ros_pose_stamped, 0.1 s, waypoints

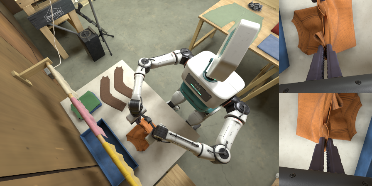R 565 -61 161, 4 10 -99, 98 17 5, 6. L 545 60 164, 9 -18 -98, -98 -17 -6, 7. Base. Camera 655 163 1152, -20 -37 -91, -84 54 -4
right_pose: {position: {x: 0.5647, y: -0.0610, z: 0.1614}, orientation: {x: -0.643, y: -0.764, z: -0.051, w: 0.019}}
right_gripper: {position: 0.0064}
left_pose: {position: {x: 0.5449, y: 0.0599, z: 0.1637}, orientation: {x: 0.759, y: -0.644, z: 0.092, w: 0.038}}
left_gripper: {position: 0.0070}
base: {forward: 0.0000, left: 0.0000, turn_left: 0.000}

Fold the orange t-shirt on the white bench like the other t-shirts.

right_pose: {position: {x: 0.5853, y: -0.0626, z: 0.1420}, orientation: {x: -0.646, y: -0.762, z: -0.033, w: 0.035}}
right_gripper: {position: 0.0075}
left_pose: {position: {x: 0.5711, y: 0.0661, z: 0.1444}, orientation: {x: 0.760, y: -0.643, z: 0.080, w: 0.050}}
left_gripper: {position: 0.0077}
base: {forward: 0.0000, left: -0.0001, turn_left: 0.000}
